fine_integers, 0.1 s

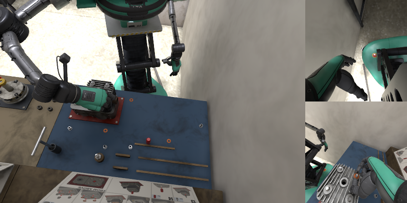R 422 -197 945, -35 13 -93, 34 94 0, 12, tips 17 28 106, 17 67 107, 6 44 73, -10 40 64, -21 38 57. L 73 212 636, -60 -27 -76, -63 -43 65, 96, tips 15 12 123, 21 -106 124, 4 -106 125, -13 -107 122, -28 -104 102. Base. Camera 779 -118 1522, -46 16 -87, 23 97 6
42205,-19701,94453,-4792,-27203,-921,1241,1747,2774,10633,1731,6651,10748,623,4378,7260,-952,4021,6372,-2085,3827,5676,7339,21244,63566,22019,-12154,-5598,9600,1507,1202,12308,2111,-10569,12423,396,-10622,12529,-1255,-10689,12155,-2812,-10441,10220,0,0,0

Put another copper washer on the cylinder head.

42208,-19694,94463,-4788,-27205,-923,1240,1737,2763,10632,1697,6726,10822,623,4381,7408,-955,3999,6574,-2084,3835,5856,7336,21244,63565,22020,-12154,-5599,9600,1507,1198,12309,2112,-10566,12424,396,-10619,12530,-1256,-10691,12154,-2813,-10440,10221,1,0,1
